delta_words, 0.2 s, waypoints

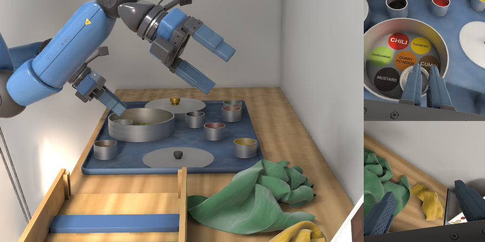R 56 210 1064, 79 57 -24, 31 -69 -65, 94. L -171 405 1547, 73 68 0, 0 0 -100, 14. Camera 491, -1 27 96, 100 2 0

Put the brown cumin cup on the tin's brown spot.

R up 1 L left 30 near 80 cw 14
